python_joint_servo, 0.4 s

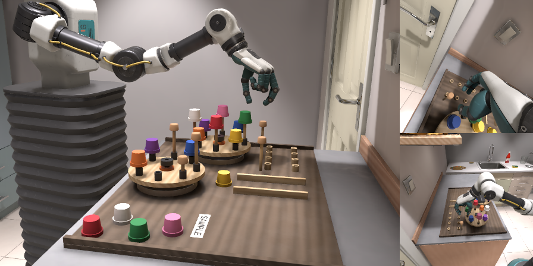R joints 65 -11 54 -11 -80 8, 713 -127 157, 0 0 -100, 100 -2 0, 32, tips 15 23 124, 24 70 125, 7 70 125, -10 40 66, -22 39 60. Torso joints 365. Base. Camera 957 -1166 350, -35 90 -26, 93 37 0
arm.servo_j([1.131, -0.196, 0.935, -0.195, -1.405, 0.139])
arm.gripper.move(0.032)
arm.move_thumb(0.015, 0.023, 0.124)
arm.move_index(0.024, 0.070, 0.125)
arm.move_middle(0.007, 0.070, 0.125)
arm.move_ring(-0.010, 0.040, 0.066)
arm.move_little(-0.022, 0.039, 0.060)
torso.move(0.365)
base.move(0.000, 0.000, 0.000)

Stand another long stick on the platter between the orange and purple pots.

arm.servo_j([1.139, -0.216, 0.812, -0.204, -1.287, 0.162])
arm.move_little(-0.021, 0.039, 0.059)
